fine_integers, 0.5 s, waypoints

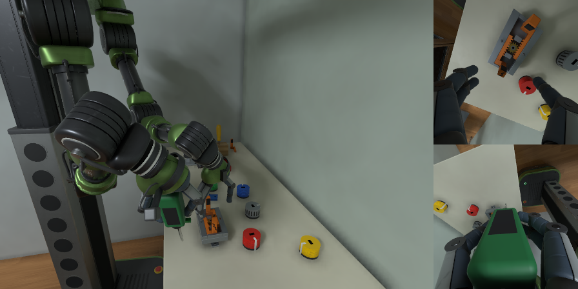R 324 -437 256, 8 37 -93, -100 9 -5, 36, tips 0 -27 145, 12 26 146, -12 26 146. L 430 -261 139, -2 1 -100, 86 51 -1, 93, tips 0 56 145, 12 -54 146, -12 -54 147. Base. Camera 365 -823 538, 12 93 -34, 99 -12 0
32356,-43665,25553,-19083,20597,3232,3551,0,-2683,14499,1151,2579,14588,-1151,2578,14589,42991,-26059,13928,-15523,-27069,-72,9338,0,5621,14516,1151,-5418,14638,-1152,-5436,14662,0,0,0

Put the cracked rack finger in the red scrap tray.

32365,-43606,25673,-19089,20602,3218,2081,0,117,13448,1151,82,13653,-1152,226,13831,42686,-27109,12985,-15657,-27219,-3,9357,0,5595,14519,1151,-5486,14632,-1151,-5492,14654,5,-16,-2
